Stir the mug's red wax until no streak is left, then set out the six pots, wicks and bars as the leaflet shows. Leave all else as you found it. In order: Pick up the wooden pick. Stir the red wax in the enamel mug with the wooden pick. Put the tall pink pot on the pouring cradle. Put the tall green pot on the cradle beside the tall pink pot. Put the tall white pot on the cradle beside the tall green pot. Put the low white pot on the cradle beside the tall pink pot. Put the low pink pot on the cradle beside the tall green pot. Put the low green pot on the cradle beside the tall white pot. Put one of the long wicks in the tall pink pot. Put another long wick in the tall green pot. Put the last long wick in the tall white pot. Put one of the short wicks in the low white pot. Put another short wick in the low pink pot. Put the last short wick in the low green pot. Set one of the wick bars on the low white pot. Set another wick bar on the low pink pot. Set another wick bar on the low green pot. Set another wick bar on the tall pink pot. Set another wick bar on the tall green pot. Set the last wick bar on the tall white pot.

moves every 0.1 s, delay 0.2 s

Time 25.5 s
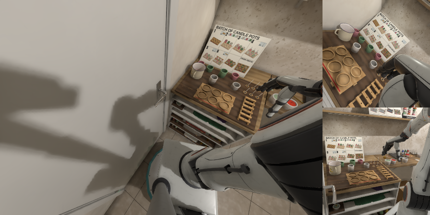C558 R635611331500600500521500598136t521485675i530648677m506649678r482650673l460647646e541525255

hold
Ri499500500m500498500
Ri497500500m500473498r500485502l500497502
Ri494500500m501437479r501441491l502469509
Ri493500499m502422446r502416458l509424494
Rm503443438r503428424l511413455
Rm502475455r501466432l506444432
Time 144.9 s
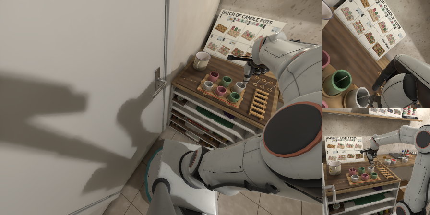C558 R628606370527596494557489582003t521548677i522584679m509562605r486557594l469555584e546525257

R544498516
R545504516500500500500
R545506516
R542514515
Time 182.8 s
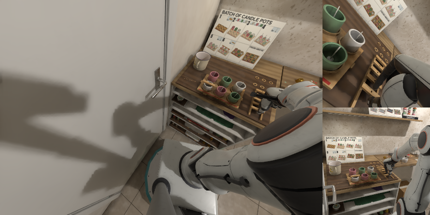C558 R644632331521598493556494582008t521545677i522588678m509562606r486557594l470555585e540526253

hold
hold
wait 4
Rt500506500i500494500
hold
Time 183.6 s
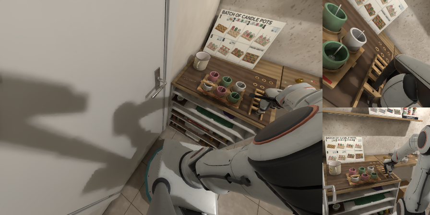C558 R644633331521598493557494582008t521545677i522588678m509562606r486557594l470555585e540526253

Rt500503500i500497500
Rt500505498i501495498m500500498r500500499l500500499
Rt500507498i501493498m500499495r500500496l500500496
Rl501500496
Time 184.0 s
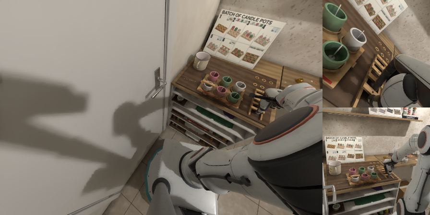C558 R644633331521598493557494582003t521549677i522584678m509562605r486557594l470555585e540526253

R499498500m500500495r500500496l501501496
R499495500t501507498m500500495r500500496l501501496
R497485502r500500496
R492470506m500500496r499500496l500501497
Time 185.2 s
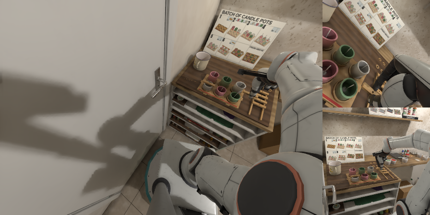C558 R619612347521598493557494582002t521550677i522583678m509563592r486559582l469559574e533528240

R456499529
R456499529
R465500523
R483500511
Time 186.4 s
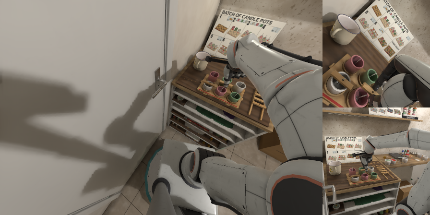C558 R596613363520598493557494582002t521550677i522583678m509563592r486559582l469559574e541527240

R500507499
R500507500
R500506500
R500506500
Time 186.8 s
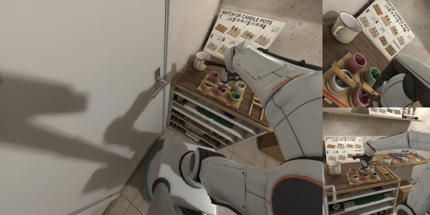C558 R596616363520598494557493582002t521550677i522583678m509563592r486559582l469559574e541527241

R500505499
hold
hold
hold
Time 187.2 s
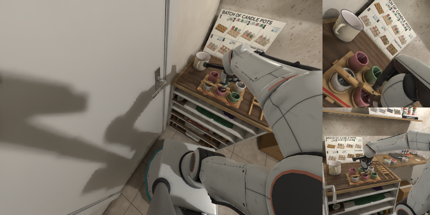C558 R596618363520598494557493582002t521550677i522583678m509563592r486559582l469559574e541527242

hold
R501502500498500501500
R501505501497500502500t502506498r499501500
R501506501498500502500
R500505499
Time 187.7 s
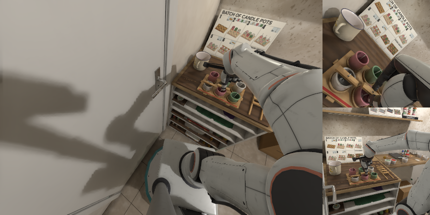C558 R596619363519598492557496582002t521550677i522583678m509563592r486559582l469559574e541526243

R500504499
R500503499
hold
hold
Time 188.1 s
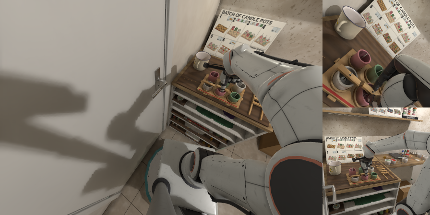C558 R596622363518598491557497582002t522550676i523583678m509563592r485560582l469559574e542526244

hold
Rt500503499i500497499
Rt500499500i500499500
Ri500501500
Rt500499500i500502500
Rt500498500i500503500
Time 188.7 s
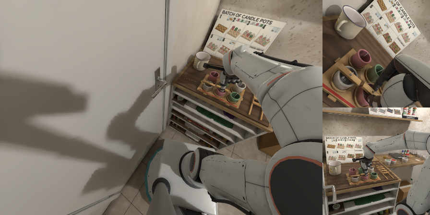C558 R596622363518598491557497582004t522548677i522583678m509563592r485560582l469559574e542526244

Rt500497500i499503500
Rt500496500
hold
Ri500501500
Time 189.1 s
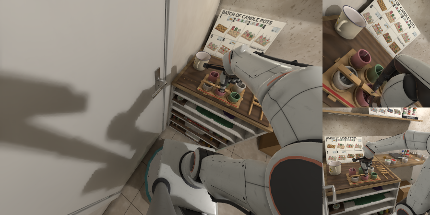C558 R596622363518598491557497582007t522546676i522586678m509563592r485560582l469559574e542526244

Rt501497500
R500498499
R500492499
R507483497t500499501m500500502r501500501l500499501
R518472493t499501501m500497505r501497504l499500503
R530474487500500500500i500501500m500497506r501496505l500497507
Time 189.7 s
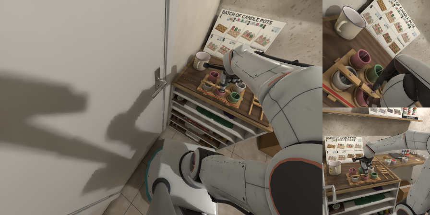C558 R596619362518598491557497582010t523544676i522587678m509563592r485560582l469559574e541526243

R540485482m499500504r500498508l501498506
R547496479501500499500m499500504r499500507l501500504
R549502479l501500502
R548504478m500500503r500500503l501500502
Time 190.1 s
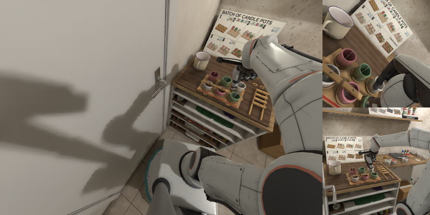C558 R610611356518598492556497582009t522545677i522588678m509561597r486556589l469556581e537527242

R548504478500501498500m500500503r500500502l501498503
R548507478501501498500m500500503l501499502
R546513480m500500503
R542523481m500501503
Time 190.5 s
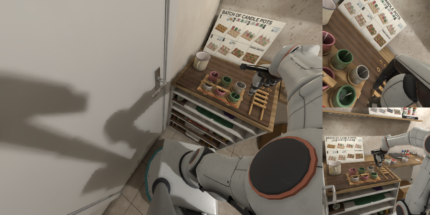C558 R631612347519598493557495582008t522545677i522588678m509561601r486557593l470556584e538526249

R534534484
R523531489m500501502
R510517494
hold
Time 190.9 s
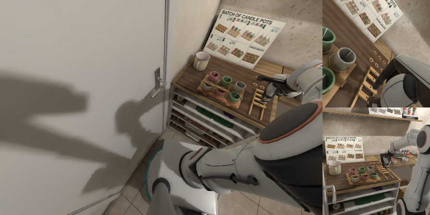C558 R648623340518598493557495582009t522545677i522588678m509561604r486557594l470556584e545525256

R498500500
hold
R499505500500500499500
R499513500
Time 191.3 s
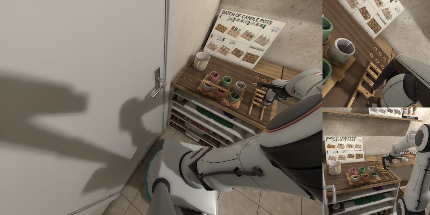C558 R649626339519598493557494582009t522545677i522588678m509562605r486557594l470556584e545525257

R499517500
R500515500
R500508500
hold
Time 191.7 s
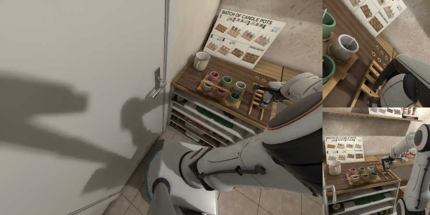C558 R649631339520598493557494582009t522545677i522588678m509562605r486557594l470556584e547525258

R499500499
hold
hold
Rt500506500i500495500
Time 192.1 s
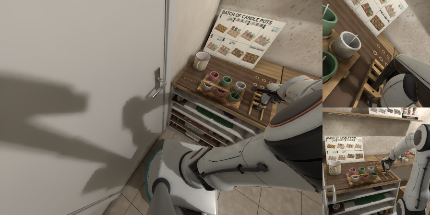C558 R649633339520598493557494582009t522545677i522588678m509562605r486557594l470556584e547525258

hold
Rt499506500i500494500
Rt500504499i501496499
Rt500507498i501493498m500500496r500501496l500501497
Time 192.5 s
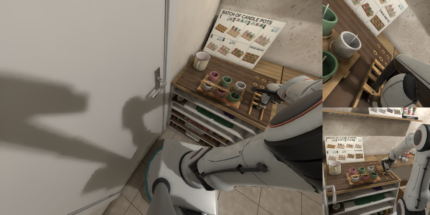C558 R649633339520598493557494582003t522549677i522584679m509562605r486557594l470556584e547525258

R500500500500499500500r500500496l501500496
R500499500t501508498i501493498m500500495r500500496l501501496
R500496500m500500495r500500496l501501496
R495485501r500500496
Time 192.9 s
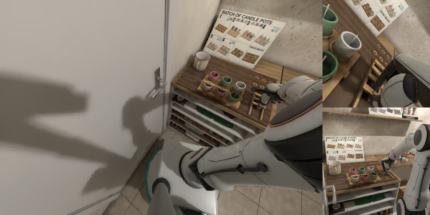C558 R649633339520598493556494583001t521550677i523583678m509562601r486557590l470556581e547525258

R487471504m500500496r500501496l500501497
R475465508m500500496r500501496l500501497
R463470512
R455478514m500500496r500501497l500501497
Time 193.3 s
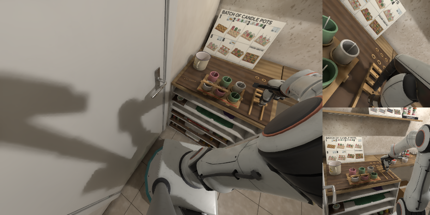C558 R644622341521598494556494583001t521550677i523583678m509562596r486557585l470558577e541525253

R451483515
R449485516m500501497r499502498
R450486517500500501500
R461490513
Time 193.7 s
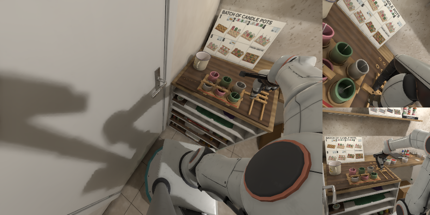C558 R623614348521597493556493582001t521550677i523583678m509563592r486559582l469559574e534527242

R480495506
hold
hold
hold
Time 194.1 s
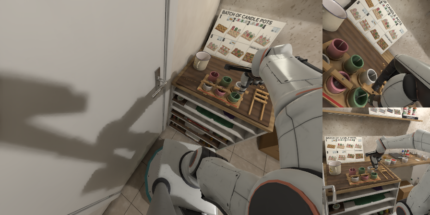C558 R613611351521598493556493582002t522550677i523583678m509563591r485559582l469559574e534528238

hold
R499505500500502501500
R499509501500504500500
R499509501
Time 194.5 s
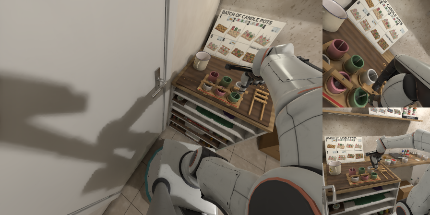C558 R613612351520598493557494582002t522550677i523583678m509563591r485559582l469559574e535528238

R500507500
R500507499
R500507499
R500507500
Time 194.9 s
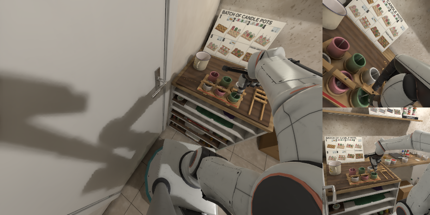C558 R613616351520598493559494580002t522550677i523583678m509563591r485559582l469559574e535527239

R500506500
hold
hold
hold
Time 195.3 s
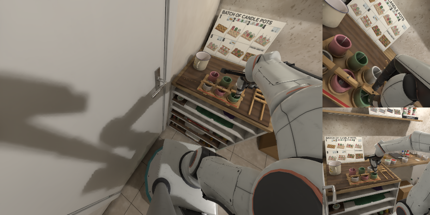C558 R613618351520598493559494580002t522550677i523583678m509563591r485559582l469559574e536527240

R501503499498500501500
R501505499497500502500
R500506500498500502500
R500505500
R500505499
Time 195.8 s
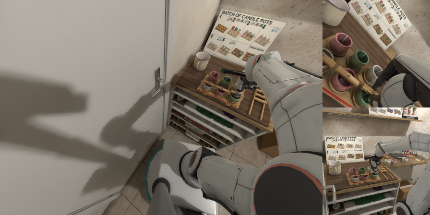C558 R613620351518598490559497580002t522550677i523583678m509563591r485559582l469559574e537527242

R500503499t502508498
hold
R500500500
hold
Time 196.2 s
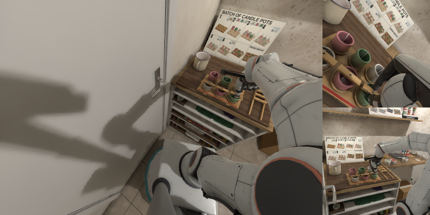C558 R613622351518598490559498580002t522550677i523583678m509563591r485559582l469559574e537527242

hold
Rt500504499i500497499
Rt500499500i500499500
Ri500501500
Rt500498500i500501500
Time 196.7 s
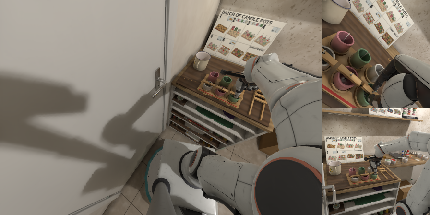C558 R613622351518598490559497580002t522550677i523584678m509563591r485559582l469559574e537527242

Rt500498500i500502500
Rt500497500i499503500
Rt500495500i499505500
Rt500494500
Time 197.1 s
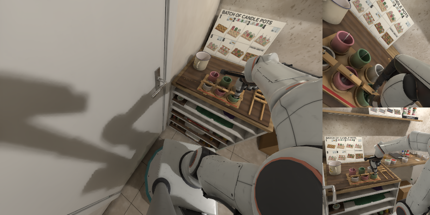C558 R613622351518598490559497580004t522549677i523585679m509563591r485559582l469559574e537527242

Rt501493501i500505500
hold
R500498499t501493501i500504500r501500500l499500500
R500493499i499504500
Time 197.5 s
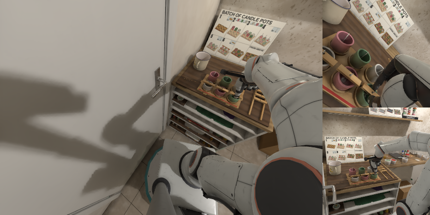C558 R613622351518598490559497580007t522547676i522588678m509563591r485559582l469559574e537527242

R506486499t500493501i499502500
R516478499t499501500i500498500m500498504r500498504l500500502
R528483498t499504499i500497500m500497506r500496505l502498507
R538496497501499499500t499505499m500497507r499498508l501498505
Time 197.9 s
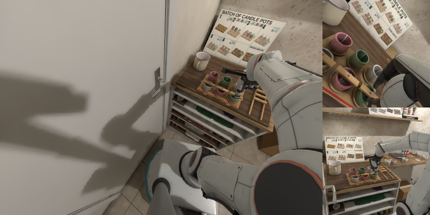C558 R615617350518598490559497580016t523540677i522592678m509563591r487559582l468559574e536527242

R543507496i500498500m499500509r499500506l501499503
R545510496501499499500r500501505l500500502
R544511496502499499500m499502505r500500503l501500502
R544511496502499498500m500501503r500500503l500500502
